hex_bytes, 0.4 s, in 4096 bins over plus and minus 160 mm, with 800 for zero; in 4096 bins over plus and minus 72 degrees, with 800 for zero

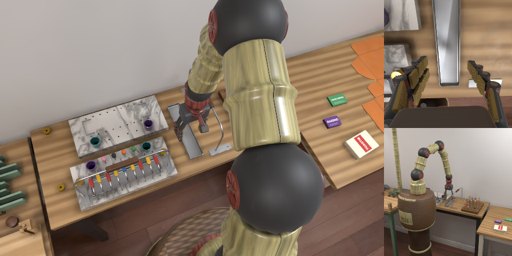R 89 952 472, 0 100 -1, 92 1 40, 76. Base. Camera 1005, 9 89 45, 99 -10 0

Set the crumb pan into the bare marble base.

7EE8118D68008008006C1800800800
